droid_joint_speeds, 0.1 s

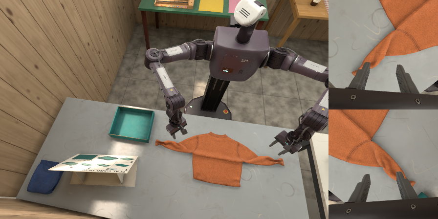R joints 112 56 -111 96 -73 13 -95, 541 -272 210, 15 16 -98, 72 -69 -1, 49. L joints 112 58 -110 97 -74 12 -94, 535 284 212, 15 -15 -98, -70 -72 0, 50. Torso joints 723. Base. Camera 924 -258 1231, -46 -11 -88, -18 98 -3

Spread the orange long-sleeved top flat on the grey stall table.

[0.39, -0.37, -0.27, 0.09, -0.02, 0.17, 0.99, 0.55, 0.39, -0.35, -0.27, 0.10, -0.01, 0.17, 0.98, 0.55, -0.008, 0.000, 0.000, 0.00]
